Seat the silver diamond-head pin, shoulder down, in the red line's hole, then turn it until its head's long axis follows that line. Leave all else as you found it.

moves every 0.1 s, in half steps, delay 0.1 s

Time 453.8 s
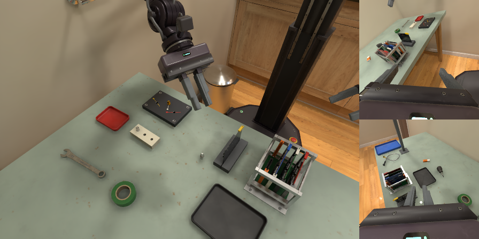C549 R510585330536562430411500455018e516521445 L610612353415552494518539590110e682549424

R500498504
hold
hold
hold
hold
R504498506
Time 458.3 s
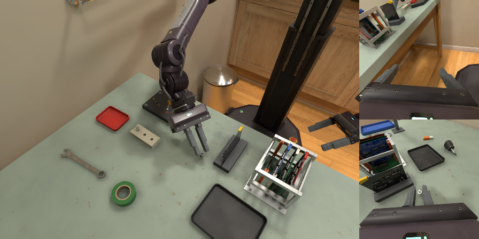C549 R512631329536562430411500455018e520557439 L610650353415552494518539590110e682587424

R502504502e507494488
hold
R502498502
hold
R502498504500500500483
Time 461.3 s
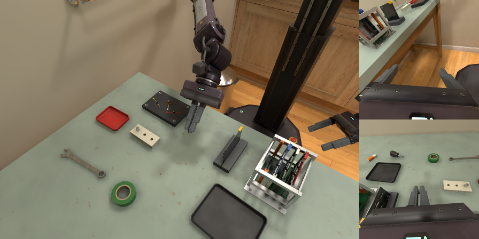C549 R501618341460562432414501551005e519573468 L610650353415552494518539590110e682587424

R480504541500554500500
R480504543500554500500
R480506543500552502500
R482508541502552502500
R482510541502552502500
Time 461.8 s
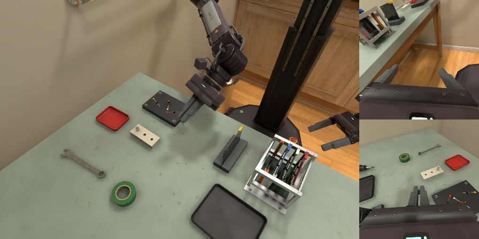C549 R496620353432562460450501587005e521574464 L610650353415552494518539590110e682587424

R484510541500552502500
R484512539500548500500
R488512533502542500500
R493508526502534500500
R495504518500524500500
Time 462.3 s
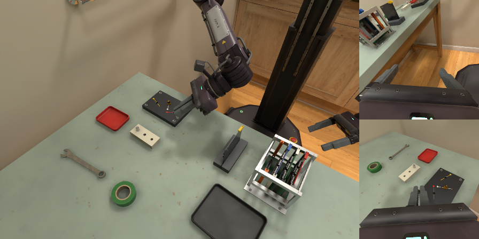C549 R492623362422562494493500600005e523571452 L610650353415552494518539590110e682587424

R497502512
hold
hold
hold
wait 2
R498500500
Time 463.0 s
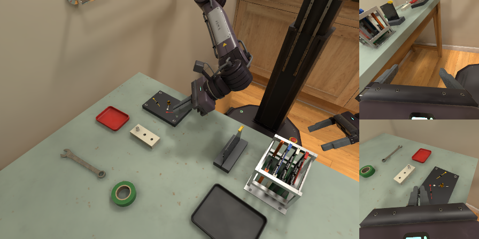C549 R492624364421562500500501600005e524571450 L610650353415552494518539590110e682587424

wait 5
R500498502
hold
hold
R497498518
R494500534
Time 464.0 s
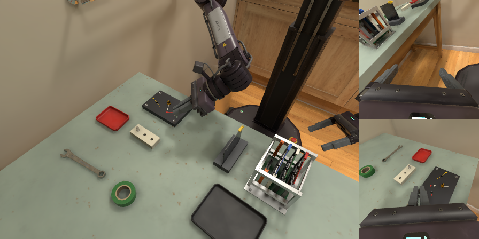C549 R491624364421562500500501600005e525571450 L610650353415552494518539590110e682587424

R492504542502502500500
R492506540
R495510528
R497512516500500502500
R498512508
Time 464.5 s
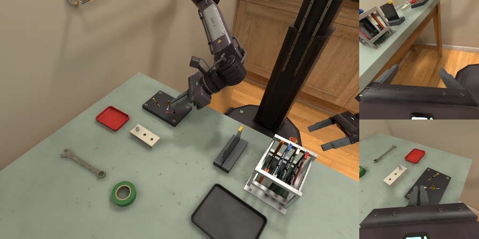C549 R489626373421562501501500600005e520571457 L610650353415552494518539590110e682587424

R500510504
R502508502
R500506502
hold
hold
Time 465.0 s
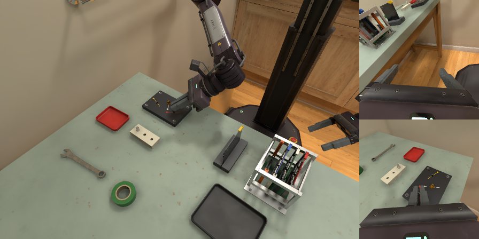C549 R489629373421561501501499600005e521572457 L610650353415552494518539590110e682587424

hold
R502500502
R502504502
R502508502
R502510502
R502514502
R502518502
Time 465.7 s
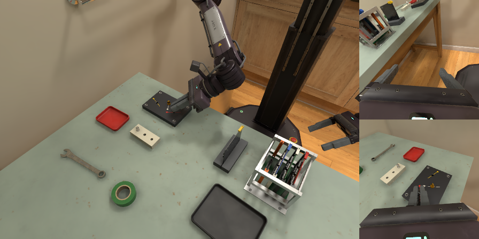C549 R489629373420561501501500600005e522572456 L610650353415552494518539590110e682587424

R502516502
R504510502
hold
hold
hold
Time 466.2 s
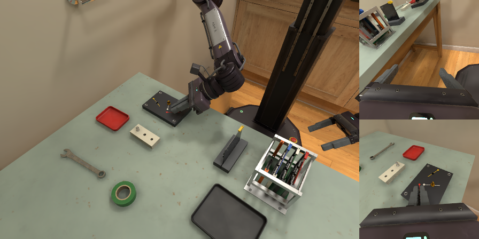C549 R489632373420560501501500600005e523572456 L610650353415552494518539590110e682587424

hold
R502506502500510498500
R502504502500522498500
R502502502500528498500
R500500502500530498500
R500500502500532498500
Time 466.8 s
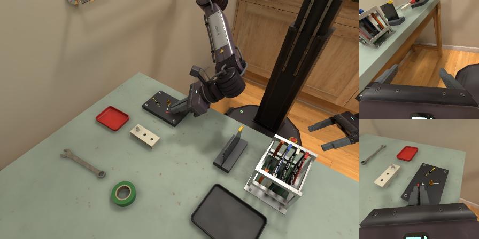C549 R489632374422561515518499598005e526573451 L610650353415552494518539590110e682587424

R502500502498530500500
R502500502498526500500
R502498502498520500500
hold
hold
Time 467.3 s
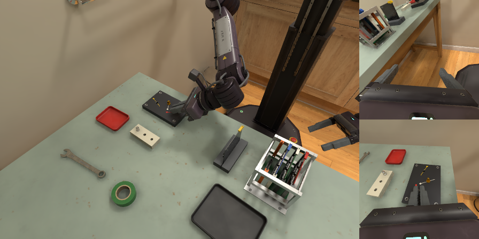C549 R489632374428561533541499591005e534571440 L610650353415552494518539590110e682587424

hold
R500498502500504500500e515498487
R502498502500506500500e517496481
R502498502500504500500
hold
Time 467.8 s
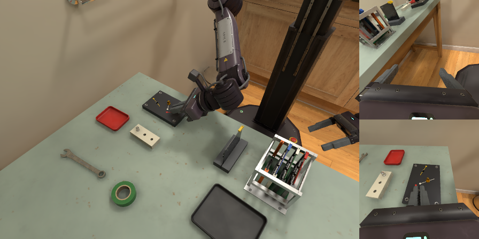C549 R489632374429561535544499590005e535571438 L610650353415552494518539590110e682587424

hold
R502498502498500500517
hold
hold
hold
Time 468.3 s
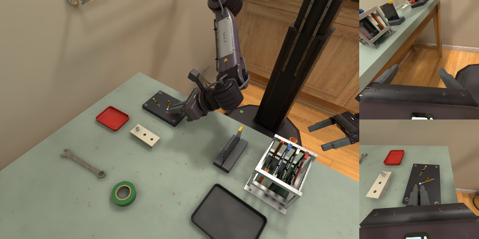C549 R489632374429561535544500590013e536571438 L610650353415552494518539590110e682587424

hold
R498500504
R502492502
R510476498
R516460495500492500540
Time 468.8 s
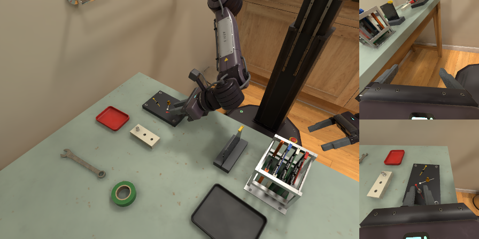C549 R490631373429561535544500590022e535571438 L610650353415552494518539590110e682587424

R522452491500478500540
R530448491500470500540
R540446494500466500540
R540452496502468500540
R534466500502474500540
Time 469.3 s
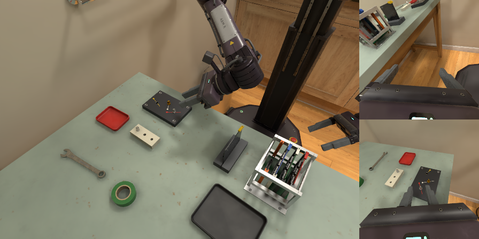C549 R499617371423561516521500598040e524567445 L610650353415552495518539590110e682587424

R522480501500484500540
R508492502500494500540
R502498502500500500534
hold
hold
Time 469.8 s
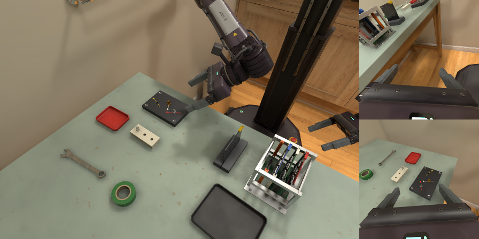C549 R503614370421561509511499599110e520565448 L610650353415552494518539590110e682587424

hold
hold
hold
hold
hold
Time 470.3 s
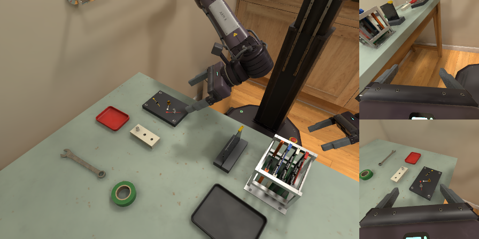C549 R503614370421561509511499599110e520565448 L610650353415552494518539590110e682587424

hold
hold
hold
hold
hold
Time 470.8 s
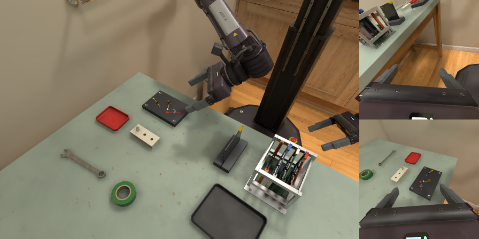C549 R503614370421561509511499599110e520565448 L610650353415552494518539590110e682587424

done
